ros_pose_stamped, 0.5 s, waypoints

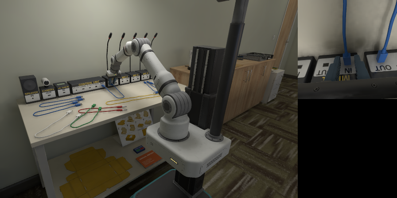R -6 -769 848, 0 -42 -91, 100 -1 0, 28. Base. Camera 662 507 1301, -60 -70 -38, -77 63 3
pose: {position: {x: -0.0060, y: -0.7692, z: 0.8478}, orientation: {x: 0.693, y: 0.688, z: -0.154, w: 0.153}}
gripper: {position: 0.0283}
base: {forward: 0.0000, left: 0.0000, turn_left: 0.000}

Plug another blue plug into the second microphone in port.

pose: {position: {x: 0.0664, y: -0.7194, z: 0.8784}, orientation: {x: 0.791, y: 0.571, z: -0.177, w: 0.129}}
gripper: {position: 0.0318}
base: {forward: 0.0001, left: 0.0000, turn_left: 0.000}
